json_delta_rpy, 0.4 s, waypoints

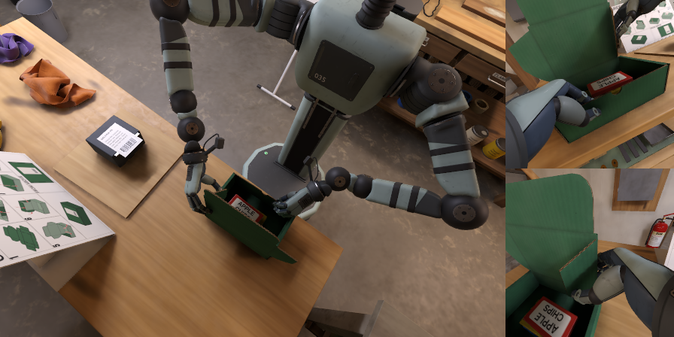R 549 -87 141, 0 78 -62, 100 1 0, 42, tips 12 10 104, 18 64 105, 3 64 105, -11 65 102. L 418 49 50, 18 -56 -81, -98 -1 -21, 0, tips 13 -33 103, 18 -42 105, 3 -41 104, -10 -40 102. Base. Camera 718 62 805, -42 -17 -89, -55 83 11

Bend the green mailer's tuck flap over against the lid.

{"right": {"position": {"x": 0.2, "y": 9.0, "z": -0.8}, "rotation": {"roll": 0.0, "pitch": 0.0, "yaw": -0.2}, "grip": 0.42, "thumb": {"thumb_x": 1.0, "thumb_y": 7.7, "thumb_z": 0.0}, "index": {"index_x": 0.0, "index_y": -5.2, "index_z": 0.1}, "middle": {"middle_x": 0.0, "middle_y": -3.2, "middle_z": 0.0}, "ring": {"ring_x": 0.0, "ring_y": -7.7, "ring_z": 0.0}}, "left": {"position": {"x": -1.7, "y": -0.2, "z": -7.9}, "rotation": {"roll": 1.0, "pitch": 0.1, "yaw": -0.1}, "thumb": {"thumb_x": 3.4, "thumb_y": -34.7, "thumb_z": -21.9}, "index": {"index_x": -2.9, "index_y": 24.9, "index_z": -14.9}, "middle": {"middle_x": 1.4, "middle_y": 9.1, "middle_z": -5.0}, "ring": {"ring_x": 1.7, "ring_y": 7.6, "ring_z": -4.3}}, "base": {"forward": 0.1, "left": -0.1, "turn_left": 0.0}}
